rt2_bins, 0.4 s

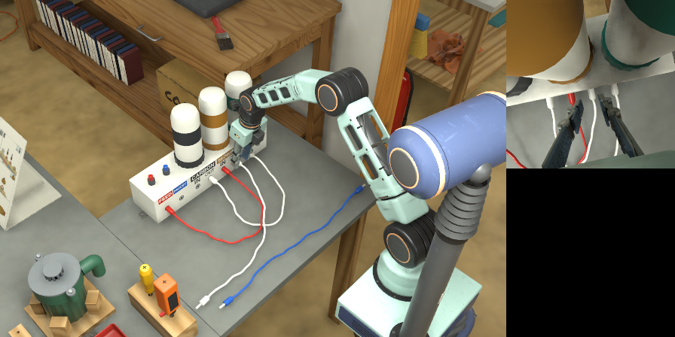R 664 -71 80, 21 1 -98, 5 -100 0, 36. Base. Camera -287 819 1422, 49 -48 -73, -71 -71 0

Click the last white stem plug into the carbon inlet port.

0 94 172 146 128 126 177 188 128 128 128
